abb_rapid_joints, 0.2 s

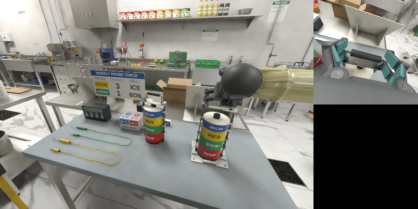R joints 153 64 57 136 69 90 89, 610 -331 313, 76 -34 -56, -41 -91 0, 96. Torso joints 451. Head -6 26. Camera 142 -10 530, 89 -9 -44, -10 -99 0
MoveAbsJ [152.6,63.7,57.3,136.5,69.1,89.8,89.4], vmax, fine, tool0;
g_MoveTo 96.2;
Set_torso [450.5];
Set_head [-5.9,26.0];

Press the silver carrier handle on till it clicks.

MoveAbsJ [152.6,63.7,57.3,136.6,69.0,89.8,89.6], vmax, fine, tool0;
g_MoveTo 86.4;
